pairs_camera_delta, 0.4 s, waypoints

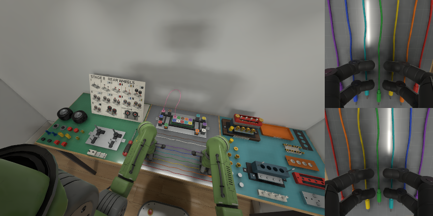R 239 330 734, 0 67 75, 23 -73 65, 12, tips 18 -14 131, 18 14 130, -18 15 130, -18 -14 130. L -71 276 782, 0 67 75, -24 72 -65, 12, tips 18 14 130, 18 -14 130, -18 -14 131, -18 14 131. Base. Camera 1631, 0 -67 -75

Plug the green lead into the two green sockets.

R: position x=+0 y=+10 z=+11 rotation rx=+0.1 ry=-0.1 rz=-0.1 grip=+1 thumb thumb_x=+0 thumb_y=+0 thumb_z=+0 index index_x=+0 index_y=+0 index_z=+0 middle middle_x=+0 middle_y=+1 middle_z=+0 ring ring_x=+0 ring_y=-1 ring_z=+0 | L: position x=-1 y=+10 z=+11 rotation rx=+0.0 ry=-0.4 rz=-0.4 grip=-1 thumb thumb_x=+0 thumb_y=-1 thumb_z=+0 index index_x=+0 index_y=+0 index_z=+0 middle middle_x=+0 middle_y=+0 middle_z=+0 ring ring_x=+0 ring_y=+0 ring_z=+0 | base forward=+0 left=+0 turn_left=+0.0
